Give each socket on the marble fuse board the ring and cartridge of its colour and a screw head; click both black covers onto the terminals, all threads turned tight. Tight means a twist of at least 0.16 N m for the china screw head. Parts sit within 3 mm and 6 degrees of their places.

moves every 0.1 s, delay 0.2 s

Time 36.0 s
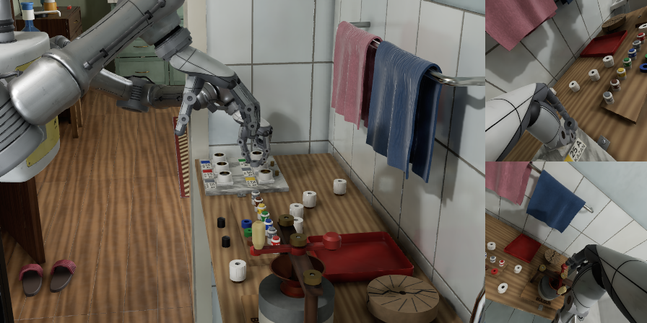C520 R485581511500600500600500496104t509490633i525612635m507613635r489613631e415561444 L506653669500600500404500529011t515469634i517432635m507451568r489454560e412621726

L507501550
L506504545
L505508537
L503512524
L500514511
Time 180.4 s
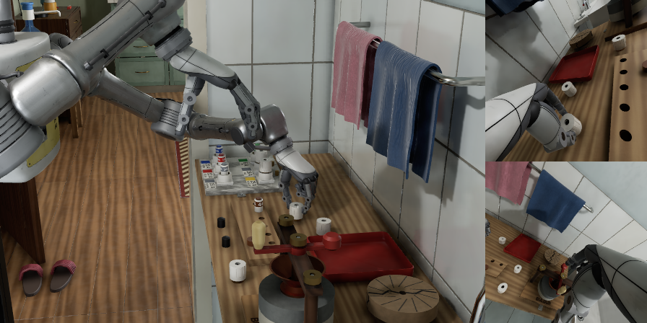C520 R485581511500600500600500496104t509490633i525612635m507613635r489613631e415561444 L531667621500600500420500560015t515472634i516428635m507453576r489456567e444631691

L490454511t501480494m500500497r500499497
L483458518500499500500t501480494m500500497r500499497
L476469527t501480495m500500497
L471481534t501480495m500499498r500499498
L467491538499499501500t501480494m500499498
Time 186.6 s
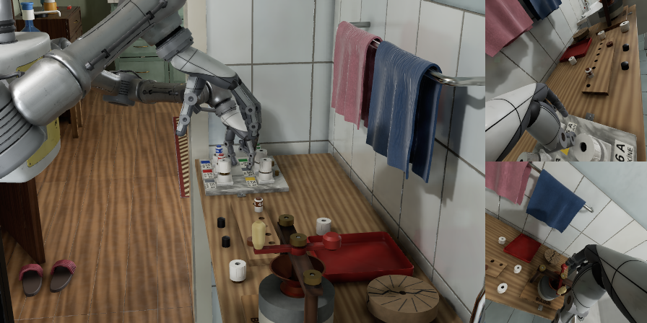C520 R485581511500600500600500496104t509490633i525612635m507613635r489613631e416561444 L494657671500600501417500556015t516469633i516422635m507453570r489454563e400618732

L471502498t497517502r500500502
L484502509t497515502m500500502
L507501517t499503500m500500501r500500501
L521500520t500497500m500500502r500500502
L525499519t501494500
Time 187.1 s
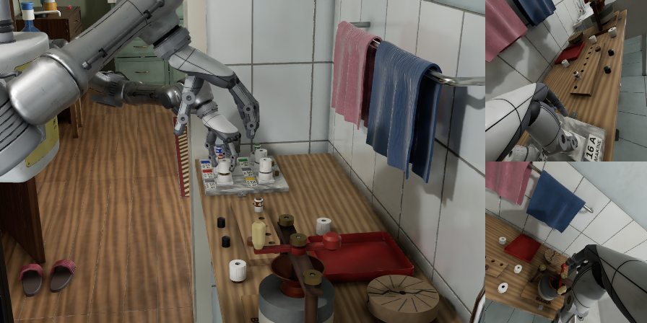C520 R485581512500600500600500496104t509490633i525612635m507613635r489613631e416561444 L483657669500600500417500556028t513482634i516421635m507453577r489456569e391619733

L527499513t502486499
L527499502t503483499m500500501
L514498491t502487499
L491498483t500498500r500500501
L476499480t499503500
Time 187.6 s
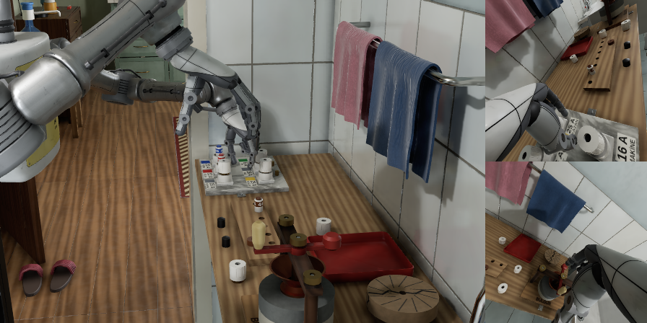C520 R485581512500600500600500496104t509490633i525612635m507613635r489613631e416561444 L496658675499600500417500556022t514475634i516421635m507453579r489456570e399617732

L473499481t499506501
L471501487t497515502
L471502498t497517502
L484502509t497515502
L506501517t499503500m500500501
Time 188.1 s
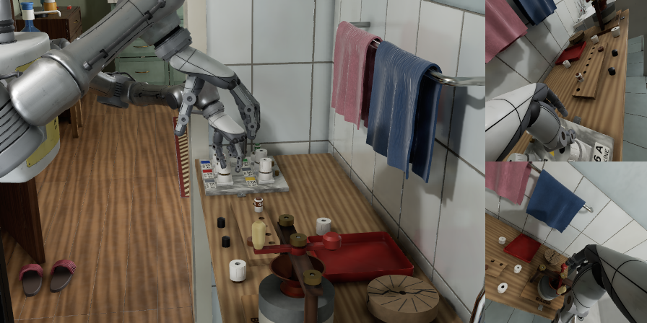C520 R485581511500600500600500496104t509490633i525612635m507613635r489613631e415561444 L485657666500600501417500556019t515473633i516421635m507453579r489456571e395619732

L521500520t500497500
L525499519t501494499
L527499513t502486499
L527499502t503483499
L514499491t502486499
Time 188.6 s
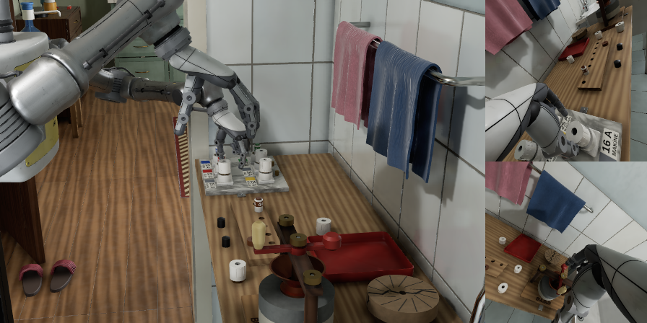C520 R485581512500600500600500496104t509490633i525612635m507613635r489613631e416561444 L490658675499600500417499556034t512487634i516421635m507454580r489456571e394616734

L491498483t500498500
L476498480t499503501
L473499481t499506501
L471502487t497514502
L471502498t497517502e479503504
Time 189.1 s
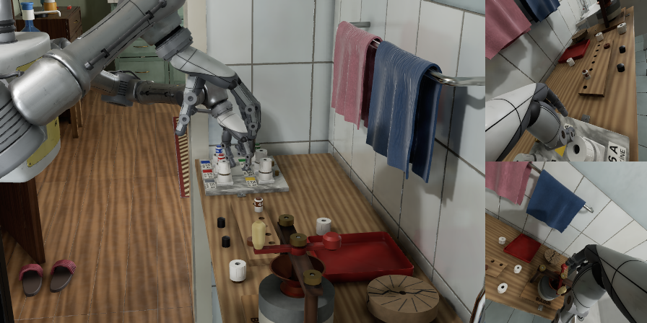C520 R485581511500600500600500496104t509490633i525612635m507613635r489613631e415561444 L491657668500600500417500557011t516464632i516421635m507454580r489456571e398618732

L484501509t497515501
L507501517t499503500
L522500520t500497500
L525500519t501494500
L527499513t502485500
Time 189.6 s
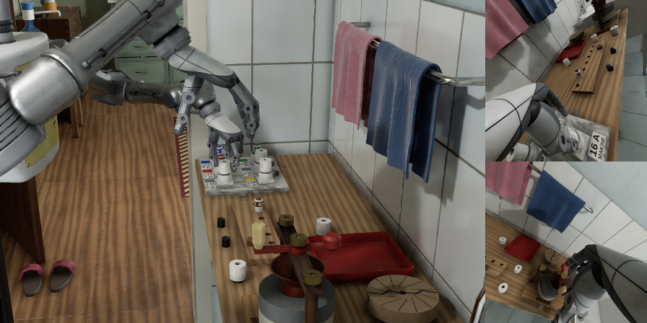C520 R485581512500600500600500496104t509490633i525612635m507613635r489613631e416561444 L485658671500600500417500556034t512488634i516421635m507454580r489456571e391618734

L527499502t503483499
L514499491t502487499
L491498483t500498500
L476498480t499503500
L473499481
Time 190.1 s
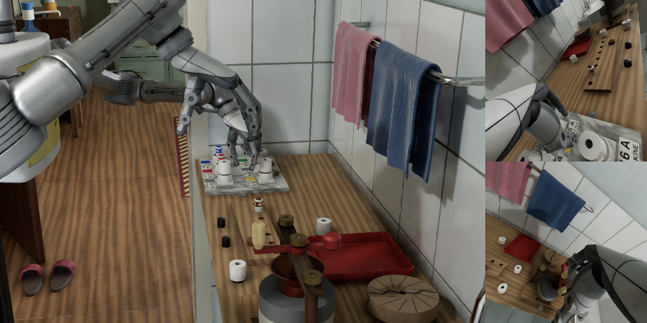C520 R486581511500600500600500496104t509490633i525612635m507613635r489613631e416561444 L496658673499600500417499556019t515473634i516421635m507454580r489456571e400617732

L470502486t498513502
L470503497t497517502
L478502504t497516502
L490500503t499503500
Lt500497500
